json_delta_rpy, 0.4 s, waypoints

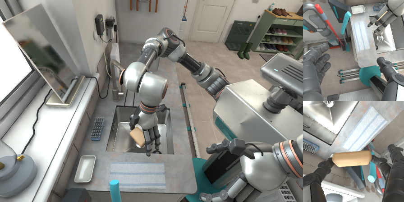R 568 -132 256, 19 5 -98, -30 95 -1, 74, tips 0 -49 145, 23 78 145, 0 43 147, -23 78 145. L 478 115 409, 41 -33 -85, -62 -79 0, 103, tips 0 62 145, 23 -59 147, 0 -59 147, -23 -59 147. Base. Camera 692 161 780, -33 -62 -71, -91 40 7

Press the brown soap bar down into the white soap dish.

{"right": {"position": {"x": 119.0, "y": -20.4, "z": -77.7}, "rotation": {"roll": 0.7, "pitch": -6.6, "yaw": -23.4}, "grip": 0.47, "thumb": {"thumb_x": 0.0, "thumb_y": 15.5, "thumb_z": -0.7}, "index": {"index_x": 0.0, "index_y": -0.1, "index_z": 0.1}, "middle": {"middle_x": 0.0, "middle_y": -22.5, "middle_z": -3.2}, "ring": {"ring_x": 0.0, "ring_y": -0.3, "ring_z": 0.2}}, "left": {"position": {"x": -0.4, "y": 0.4, "z": 0.1}, "thumb": {"thumb_x": 0.0, "thumb_y": 0.1, "thumb_z": 0.0}, "index": {"index_x": 0.0, "index_y": -0.3, "index_z": 0.0}, "middle": {"middle_x": 0.0, "middle_y": -0.3, "middle_z": -0.1}, "ring": {"ring_x": 0.0, "ring_y": -0.3, "ring_z": 0.0}}, "base": {"forward": -0.1, "left": -0.2, "turn_left": 0.0}}
